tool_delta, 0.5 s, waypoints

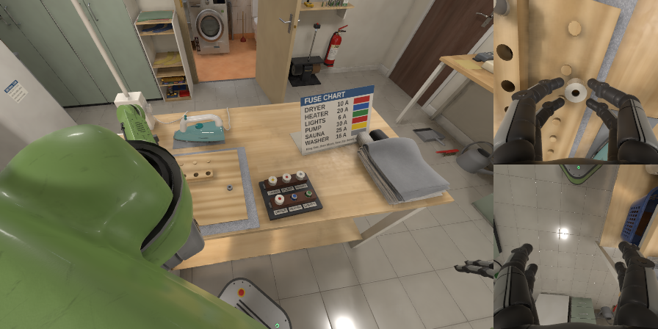R 592 560 23, 0 100 1, -29 -1 96, 126, tips 18 -74 147, 18 74 147, -18 74 147, -18 -74 147. L -430 717 580, 1 100 -1, -35 1 94, 34, tips 18 25 147, 18 -26 147, -18 -26 147, -18 25 147. Base. Head 37 53. Camera 766, 0 80 60, 100 0 0

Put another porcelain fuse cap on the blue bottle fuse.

R500500500500500500500r500500500 L500500506500500500482t500491500i500510499m500511499r500489499 B500500500 E500500
